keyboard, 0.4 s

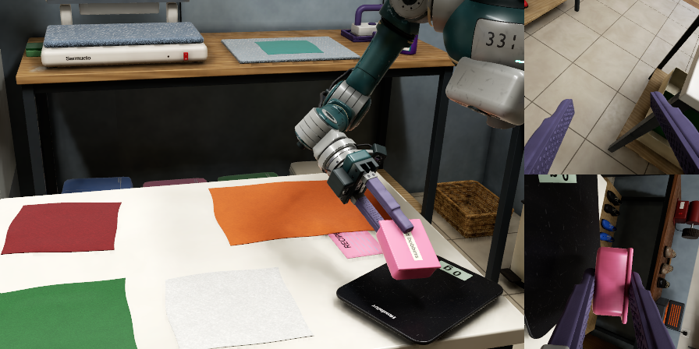R 217 473 876, 51 45 -73, 22 -89 -40, 32. L 602 480 730, -65 63 -43, -71 -30 63, 80. Camera 578, 1 40 92, 100 -2 0

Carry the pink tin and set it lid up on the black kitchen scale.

R> d19 f27 s14 k1 e7 l5 x10
